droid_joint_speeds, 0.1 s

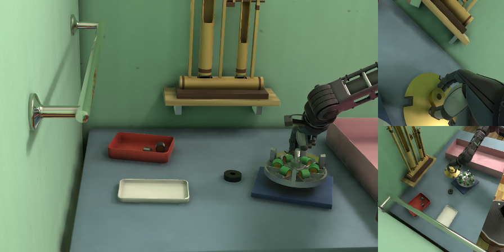R joints 96 70 -125 107 41 -64 102, 474 -386 816, 0 0 -100, 72 -70 0, 41, tips 13 13 104, 20 67 105, 5 67 105, -8 34 56, -18 33 50. Torso joints 612. Base. Camera -118 772 1373, 59 -72 -36, -76 -64 4

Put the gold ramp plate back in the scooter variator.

[0.00, 0.00, 0.00, 0.00, 0.00, 0.00, 0.00, 0.61, 0.000, 0.000, 0.000, 0.000, 0.000, 0.000, 0.000, 0.000, 0.000, 0.000, 0.000, 0.000, 0.000, 0.000, 0.000, 0.000, 0.000, 0.000, 0.00]
